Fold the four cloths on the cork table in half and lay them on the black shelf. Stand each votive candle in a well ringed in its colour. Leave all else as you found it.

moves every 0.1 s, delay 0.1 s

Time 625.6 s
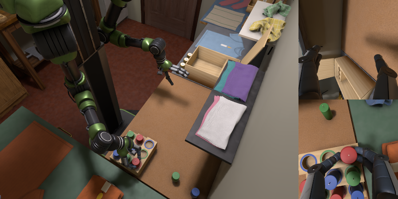C554 R483746339539587469439500421030t500476645i512524647m488524647e412697423 L543726456572554458453584527126t500575645i512425647m488426647e436687517

hold
R501500502
hold
hold
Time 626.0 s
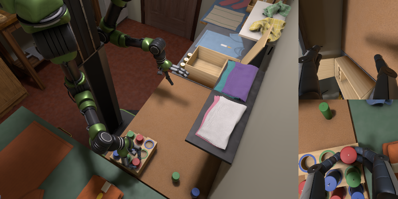C554 R483747339539586469439499421030t500476645i512523647m488524647e412697423 L543726457572554457453584527126t500575645i512425647m488426647e436687517

hold
hold
hold
Rt500508498i500492498m500491498
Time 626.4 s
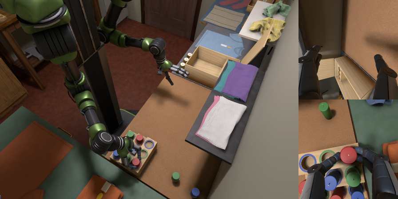C554 R483747339539587469439499421030t500476645i512523647m488524647e412697423 L543726456572554458453584527126t500575645i512425647m488426647e436687517

Rt500503499i500497499m500496499
Rt500499500i500501500m500501500
Rt500498500i500502500m500502500
Rt500498500i500503500m500503500
Rt500496500i500504500m500504500
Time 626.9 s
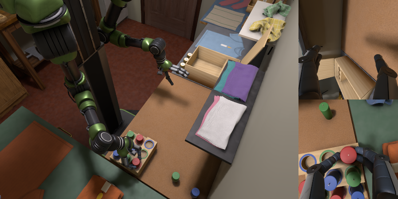C554 R483747339539587469439500421034t500474645i512525647m488525647e412697423 L543726456572554458453584527126t500575645i512425647m488426647e436687517

Rt500494500i500506500m500505500
Rt500495500
Ri500503500
Rt500499500
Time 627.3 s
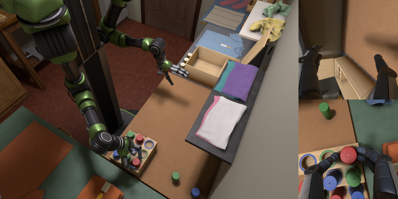C554 R483747339539587469439500421045t500468645i512531647m488530647e412697423 L543726456572554458453584527126t500575645i512425647m488426647e436687517

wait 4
R502501501
hold
hold
R502501502
hold
hold
hold
R501495501
R502489501
